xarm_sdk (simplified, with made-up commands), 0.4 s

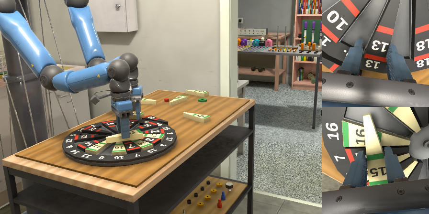R 636 -223 86, 0 0 -100, -81 59 0, 32. L 528 -18 72, 0 0 -100, -92 -38 0, 42. Base. Camera 1438 -1265 569, -50 81 -29, 86 51 -5
right.set_servo_cartesian([636.3, -223.0, 86.5, -179.8, -0.1, -126.3])
right.set_gripper_position(293)
left.set_servo_cartesian([528.2, -18.3, 71.8, -180.0, -0.2, -67.4])
left.set_gripper_position(382)
base.move(0.0, 0.0, 0.0)

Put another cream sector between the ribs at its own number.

right.set_servo_cartesian([631.5, -166.9, 85.6, -179.9, -0.1, -126.3])
right.set_gripper_position(239)
left.set_servo_cartesian([527.8, 81.8, 70.7, -180.3, 0.1, -56.8])
